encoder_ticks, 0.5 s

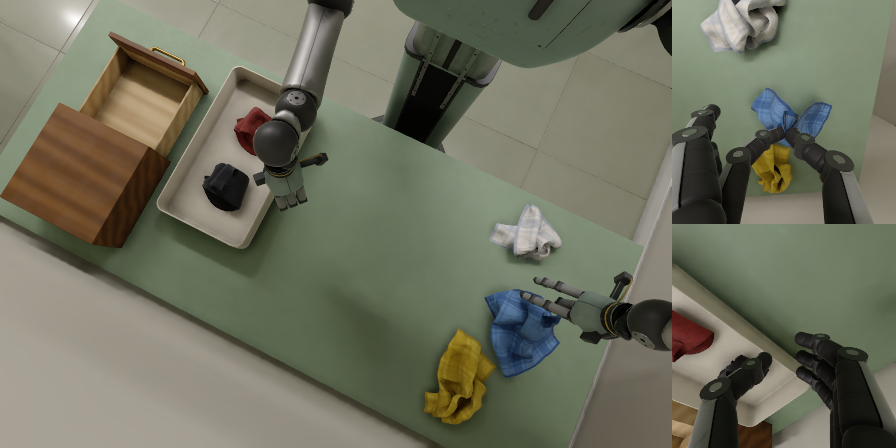R joints -15 7 -12 123 11 -100 -48, 387 -198 941, 13 0 -99, 63 77 8, 27, tips 0 -23 145, 23 21 147, 0 21 147, -23 21 147. L joints 82 84 -114 111 -58 -12 13, 354 465 964, 2 -1 -100, 19 98 -1, 0, tips 0 10 145, 23 -78 145, 0 -5 147, -23 -86 142. Torso joints 926. Base. Camera 508 -5 1783, -12 -6 -99, -46 89 0
1878,2128,1910,3444,2173,915,1507,27,0,-23,145,23,21,147,0,21,147,-23,21,147,2976,3006,751,3314,1384,1911,2193,0,0,10,145,23,-78,145,0,-5,147,-23,-86,142,926,0,0,2048

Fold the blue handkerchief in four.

1879,2127,1911,3444,2173,916,1506,27,0,-23,145,23,22,147,0,22,147,-23,21,147,3036,3073,836,3378,1278,1953,2219,0,0,-18,128,23,-78,145,0,36,116,-23,-89,139,926,0,0,2048
